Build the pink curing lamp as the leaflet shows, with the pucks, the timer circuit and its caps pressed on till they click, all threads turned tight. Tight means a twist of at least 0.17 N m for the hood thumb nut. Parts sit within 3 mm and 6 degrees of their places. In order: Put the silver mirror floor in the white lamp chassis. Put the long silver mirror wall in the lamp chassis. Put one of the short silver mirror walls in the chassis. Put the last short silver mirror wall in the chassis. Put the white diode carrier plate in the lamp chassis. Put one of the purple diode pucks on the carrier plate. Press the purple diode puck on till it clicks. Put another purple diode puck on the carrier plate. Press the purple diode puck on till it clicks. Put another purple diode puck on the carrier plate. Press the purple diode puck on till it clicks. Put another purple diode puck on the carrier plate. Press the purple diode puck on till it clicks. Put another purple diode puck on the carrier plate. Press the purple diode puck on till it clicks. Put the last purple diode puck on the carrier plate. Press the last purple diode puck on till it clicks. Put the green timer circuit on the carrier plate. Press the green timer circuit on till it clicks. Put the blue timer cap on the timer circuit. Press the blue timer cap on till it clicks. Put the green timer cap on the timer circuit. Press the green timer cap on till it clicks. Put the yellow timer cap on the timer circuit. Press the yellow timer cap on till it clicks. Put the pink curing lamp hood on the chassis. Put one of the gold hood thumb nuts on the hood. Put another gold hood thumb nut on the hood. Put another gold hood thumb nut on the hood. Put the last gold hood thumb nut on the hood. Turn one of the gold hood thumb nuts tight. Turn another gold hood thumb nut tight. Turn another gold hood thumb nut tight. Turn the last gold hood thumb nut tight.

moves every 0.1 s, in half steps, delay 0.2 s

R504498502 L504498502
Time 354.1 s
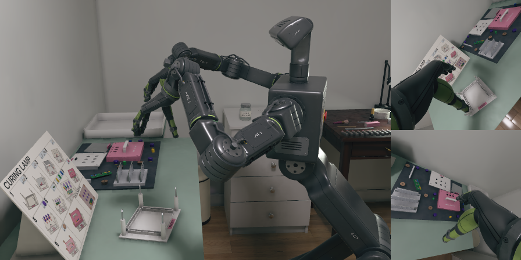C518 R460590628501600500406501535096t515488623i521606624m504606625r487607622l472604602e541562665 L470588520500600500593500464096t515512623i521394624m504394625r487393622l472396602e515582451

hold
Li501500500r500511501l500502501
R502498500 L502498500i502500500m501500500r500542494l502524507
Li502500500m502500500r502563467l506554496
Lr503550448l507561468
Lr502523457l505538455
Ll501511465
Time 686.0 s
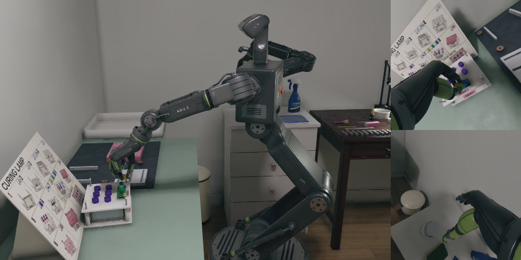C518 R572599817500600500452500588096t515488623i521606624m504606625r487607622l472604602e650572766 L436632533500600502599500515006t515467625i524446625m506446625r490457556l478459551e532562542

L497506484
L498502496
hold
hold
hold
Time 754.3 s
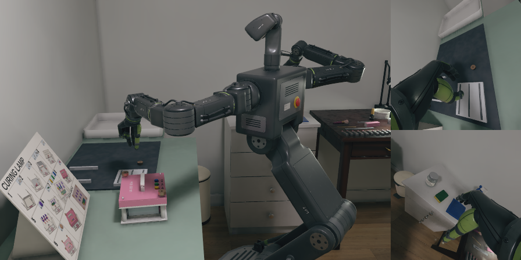C518 R623599757500600500484500599096t515488623i521606624m504606625r487607622l472604602e681571682 L438627603500600499558499419035t515478625i524428625m506428626r490460566l478461560e484577516

L497498560500434502500e434498571
L497496556502438502500e437498577
L500502550502442500500e443500579
L498512542500450500500e453502576
L499530534500460500500e464506567
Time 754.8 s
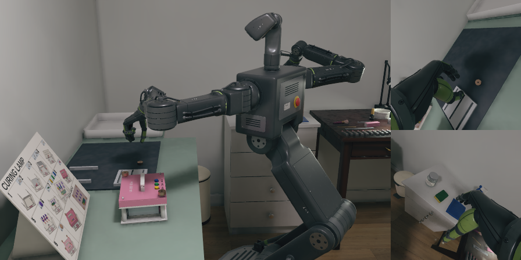C518 R623599757500600500484500599096t515488623i521606624m504606625r487607622l472604602e681571682 L438627619500600500594500465035t515478625i524428625m506428626r490460566l478461560e468577535

L500554522500474500500
L499570510500486500500
L498568502
L498554500
L500532498
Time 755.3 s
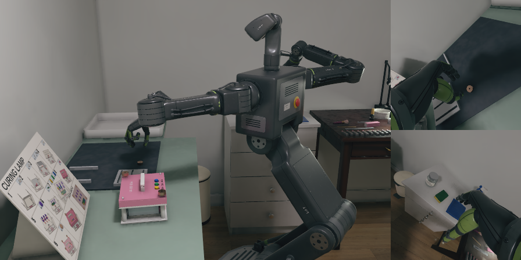C518 R623599757500600500484500599096t515488623i521606624m504606625r487607622l472604602e681572682 L438640626500600500600500492035t515478625i524428625m506428626r490460566l478461560e462581547

hold
L500500500
hold
hold
hold
hold
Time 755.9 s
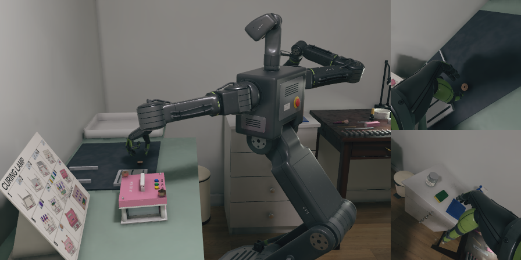C518 R623599757500600500484500599096t515488623i521606624m504606625r487607622l472604602e681572682 L438646626500600500600500492035t515478625i524428625m506428626r490460566l478461560e462583547

hold
L498498498
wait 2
L498522498500498500500
L496542500500496500500
L498542500
L498532500
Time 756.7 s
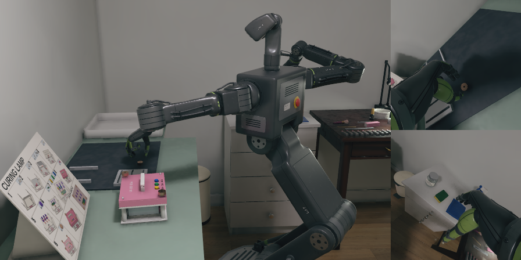C518 R623599757500600500484500599096t515488623i521606624m504606625r487607622l472604602e681572682 L437650625500600500600500494035t515478625i524428625m506428626r490460566l478461560e462585548

L498526498
L498522500
L500512500
hold
Lt501494500i500505500m500506500
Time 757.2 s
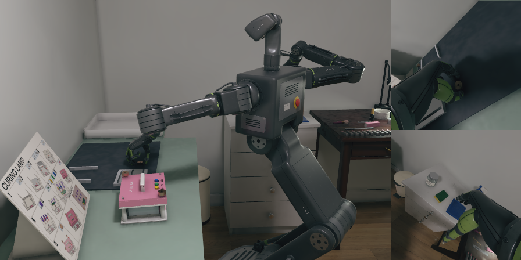C518 R623599757500600500484500599096t515488623i521606624m504606625r487607622l472604602e681572682 L437657626500600500600500494035t514478625i524428625m506428626r490460566l478461560e462587549

hold
Lt501494500i500505500m500506500
Lt500494500i500505500m500506500
Lt500494500i500505500m500506500
Lt500494499i500505500m500506499
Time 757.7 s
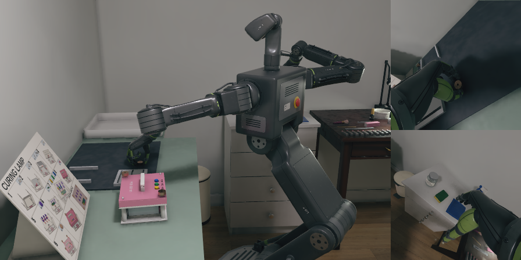C518 R623599757500600500484500599096t515488623i521606624m504606625r487607622l472604602e681572682 L437657625500600500600500494024t515473625i524434625m506435626r490460566l478461560e462587549

Lt500492499i500505500m500506499
Lt500497499i500500499m500503500
Lt501491498i499503499m500503499l501499499
Lt501484495i499506498m500505497r500500497l501500497
Lt502480494i498509498m500507496l501500497
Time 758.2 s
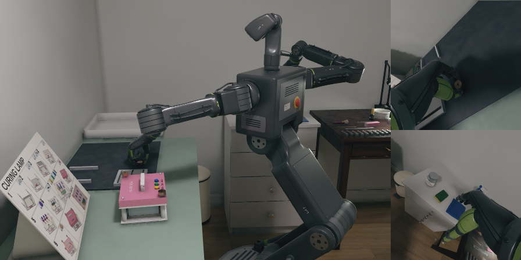C518 R623599757500600500484500599096t515488623i521606624m504606625r487607622l472604602e681572682 L437657625500600500600500494018t515471625i524437625m506440626r490460566l479461560e462587549

L498496500i499509497m500508496r500500497l501500497
L498486500i498510497r500500497l501500497
L498470500e498480500
L500452500r500500497l500500498e500478496
L500432500r500499497l500500498e501474492
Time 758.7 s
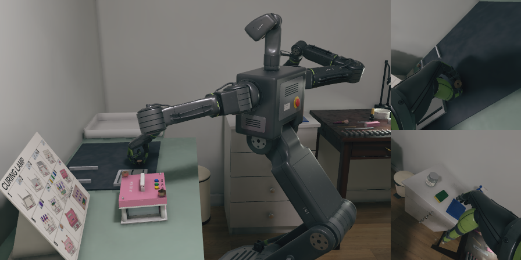C518 R623599757500600500484500599096t515488623i521606624m504606625r487607622l472604602e681572682 L437654625500600500600500494015t515469625i524437625m507440625r490460561l479461555e462585548

Re500498498 L500418498
L502414498i499510497r500499498l500499498
L500416500
L500438500
L498456500r500499499l500499499
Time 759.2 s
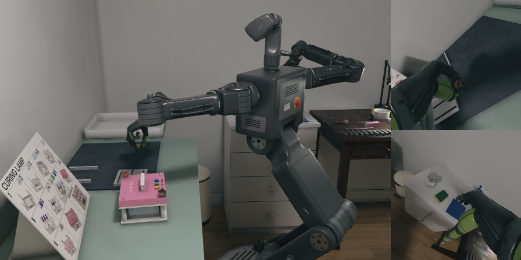C518 R623599757500600500484500599096t515488623i521606624m504606625r487607622l472604602e681571682 L437632625499600500600501494015t515469625i524438625m507441625r490459558l479460552e462578546

L498476500
L498490500
Lr499499499l500499499
hold
hold
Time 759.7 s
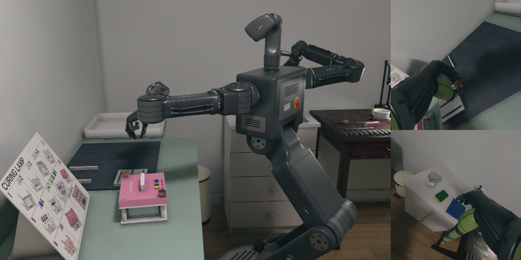C518 R623599757500600500484500599096t515488623i521606624m504606625r487607622l472604602e681571682 L437626625500600500600500494015t515469625i524438625m507441625r490458556l478458551e462576546

L500500480500490500500
L502500456500478500500
L502500434500472500500
L503500420500466500500
L504498404500458500500
L503498392500452500500
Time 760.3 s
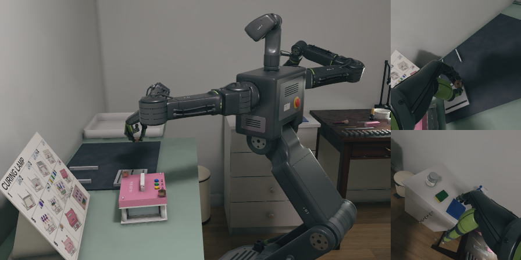C518 R623599757500600500484500599096t515488623i521606624m504606625r487607622l472604602e681571682 L438626612499600500599501514015t515469625i524438625m507441625r490458556l478458551e466577538

L504500386500448500500
L504500382498446500500
L504500380498446498500
L504500382500448498500
L504498382500448500500
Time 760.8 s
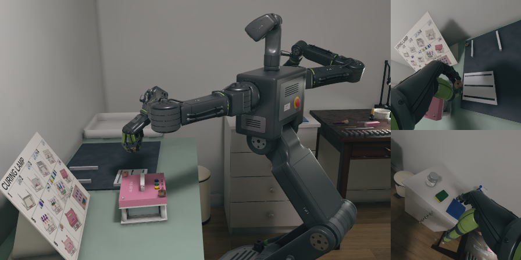C518 R623599757500600500484500599096t515488623i521606624m504606625r487607622l472604602e681571682 L439626581499600500580501559015t515469625i524438625m507441625r490458556l478458551e478577521

L504498382498446500500
L504500382498446500500
L504500384498448500500
Re500500502 L504498384500448500500e553504468
L504498386500448500500
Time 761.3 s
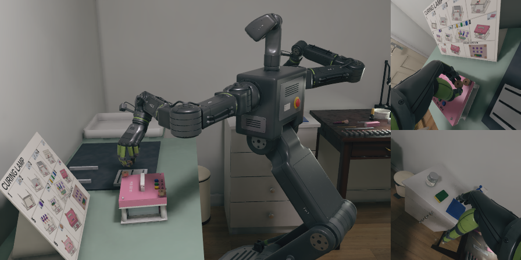C518 R623599757500600500484500599096t515488623i521606624m504606625r487607622l472604602e681571682 L440626548499600500541501591015t515469625i524438625m507441625r490458556l478458551e495576508

Re500502500 L503500394498452500500e538490481
L502500402498456500500e529476488
L501496418498462500500e519470494
L502498434498470500500e514472495
L500510458500480502500e508476499
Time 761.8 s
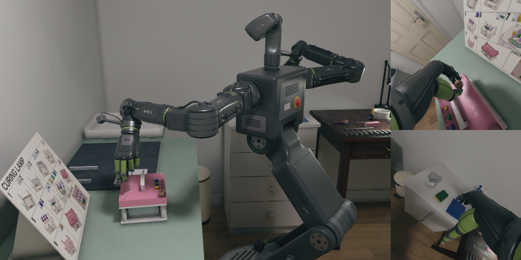C518 R623599757500600500484500599096t515488623i521606624m504606625r487607622l472604602e681571682 L441626519500600500498500600015t515469625i524438625m507441625r490458556l478458551e504573503

L500520478500488502500e502488500
L499514492e500498500
L498504500e500500500
Le500500500
L500500502
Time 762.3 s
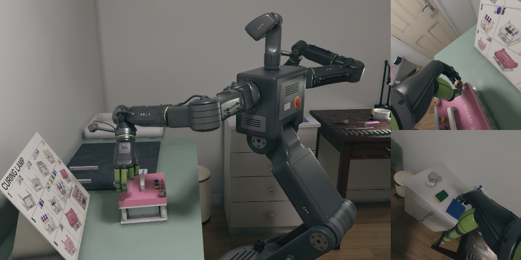C518 R623599757500600500484500599096t515488623i521606624m504606625r487607622l472604602e681571682 L441629512499600500488500599015t515469625i524438625m507441625r490458556l478458551e505570503

hold
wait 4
L498498504
hold
L500498504
hold
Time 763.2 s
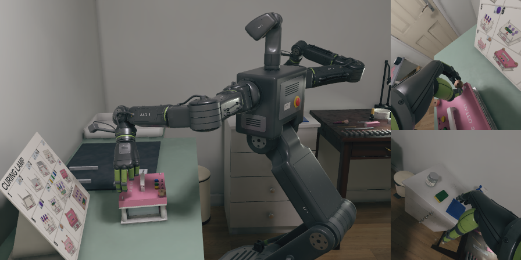C518 R623599757500600500484500599096t515488623i521606624m504606625r487607622l472604602e681571682 L441629513499600499488500599015t515469625i524438625m507441625r490458556l478458551e505570503

hold
L498508504
L498518504500500498500
L500520504
L500516502
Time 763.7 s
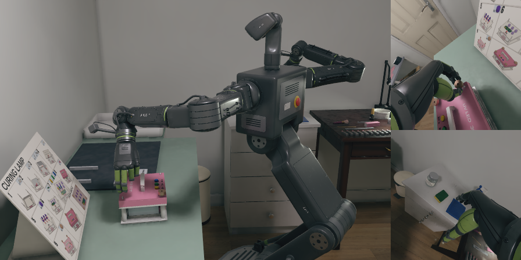C518 R623599757500600500484500599096t515488623i521606624m504606625r487607622l472604602e681571682 L441631513499600500488500599015t515469625i524438625m507441625r490458556l478458551e504570503

L500508502
L498502502
hold
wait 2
L498500500
L498502500500502500500
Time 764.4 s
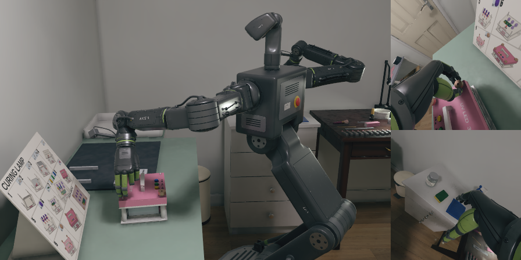C518 R623599757500600500484500599096t515488623i521606624m504606625r487607622l472604602e681571682 L441634513500600500488500599015t515469625i524438625m507441625r490458556l478458551e504570504

L498508502
L500512502
hold
hold
L498498502
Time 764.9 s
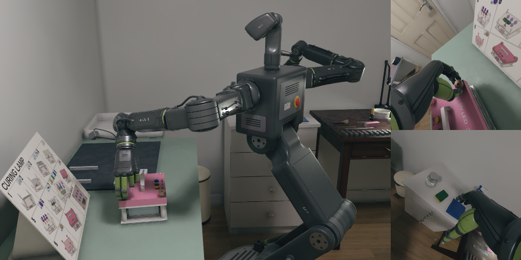C518 R623599757500600500484500599096t515488623i521606624m504606625r487607622l472604602e681571682 L441636513500600500489500599015t515469625i524438626m507441625r490458556l478458551e504570504

hold
L498498502500504500500
L498498502500522500500t503482494m499507497r500499500
L498498502500548500500
L498498502500576500500
L498498502500598500500
L498498502500608500500
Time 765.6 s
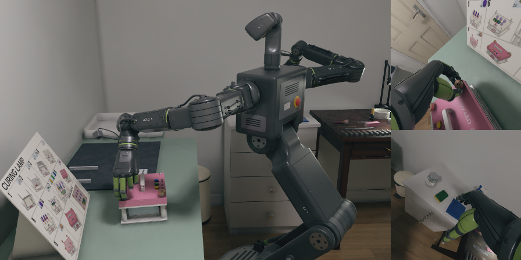C518 R623599757500600500484500599096t515488623i521606624m504606625r487607622l472604602e681571682 L440636513500600500514500599015t515469625i524437626m506441625r490457556l478458551e511567501

L498498504500610500500e591476488
L497498506500606500500
L499500508502600500500i498511496
L499500508502582500500e521454510
L500498504500562500500e505458510
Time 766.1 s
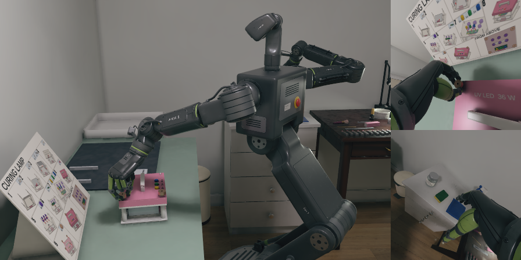C518 R623599756500600500484500599096t515488623i521606624m504606625r487607622l472604602e680571683 L440636513500600499591500542015t516469624i524437626m506440625r490457556l478458551e531559499

L500498504500550500500t501484495i498512496
L500498504502546500500e510516495
L502500504502546500500e521560484
L502500504502552498500
L501498506500550498500t500488497i499509498m500505499
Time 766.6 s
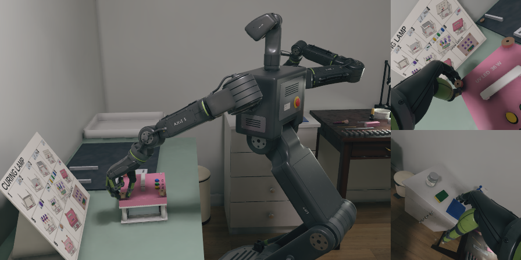C518 R623599757500600500484500599096t515488623i521606624m504606625r487607622l472604602e680571682 L440636513500600500599500487015t516469624i524437625m506440625r490457556l478458551e533559499

L499498508500532500500t500497499i500503499m500501499
Lt500501500i500499500m500499500
Lt501503500i500496500m500497500
Lt501504500i500494500m500493500
Lt501507500i500493500m500490500r500500503l500501501
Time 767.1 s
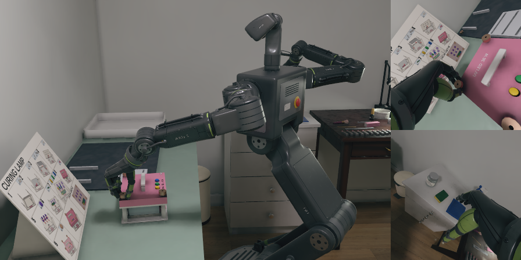C518 R623599756500600500484500599096t515488623i521606624m504606625r487607622l472604602e680571683 L440636513499600500592501460019t515471625i524436626m506439625r490457556l478458551e534568497

L500500502t500505500i500496500r500502506l501502505
Lm500496500r500501504l500501504
Lt499500500r500502505l501501506
hold
L498494502r500502503l501501504
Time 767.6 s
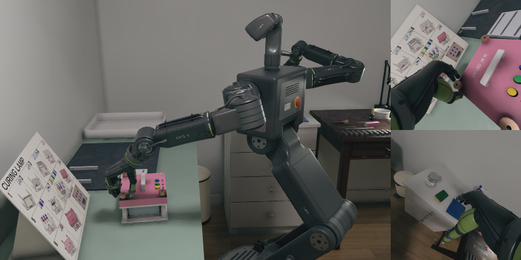C518 R623599757500600500484500599096t515488623i521606624m504606625r487607622l472604602e680571683 L440636514499600500592501460033t516477625i524429626m506429625r490458561l478460555e534568497

L500476500r500500502l500500502
L500460500r500500502
L500458502
L500464502
L498480502
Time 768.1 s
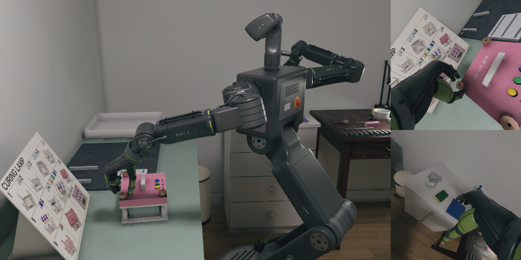C518 R623599757500600500484500599096t515488623i521606624m504606625r487607622l472604602e680571683 L440630513499600500592501460033t515477625i524429626m506429625r490460566l478461559e535566497

L498492502
hold
hold
hold
B500500498
B500500490
